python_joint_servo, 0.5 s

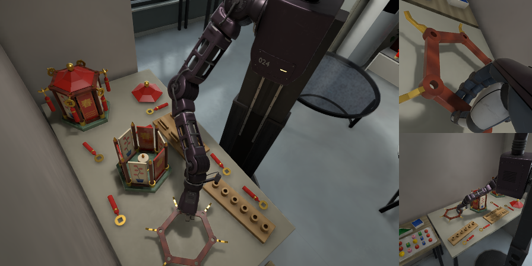R joints 31 19 -70 72 10 -41 46, 482 -15 73, 0 -1 -100, 93 37 0, 14, tips 12 24 104, 20 50 105, 6 51 106, -9 35 47, -18 35 42. Torso joints 881. Base. Camera 764 79 910, -57 -24 -78, -53 84 12
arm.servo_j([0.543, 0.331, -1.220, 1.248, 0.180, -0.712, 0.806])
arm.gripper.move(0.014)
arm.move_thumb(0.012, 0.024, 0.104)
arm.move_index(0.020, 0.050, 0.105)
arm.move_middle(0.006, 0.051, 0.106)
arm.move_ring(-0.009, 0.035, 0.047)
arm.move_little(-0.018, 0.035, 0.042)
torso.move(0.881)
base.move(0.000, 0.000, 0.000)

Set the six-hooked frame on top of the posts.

arm.servo_j([0.637, 0.476, -1.251, 1.651, 0.323, -0.906, 0.699])
arm.gripper.move(0.000)
arm.move_thumb(0.015, 0.045, 0.097)
arm.move_index(0.018, 0.040, 0.101)
arm.move_middle(0.005, 0.040, 0.100)
arm.move_ring(-0.009, 0.036, 0.047)
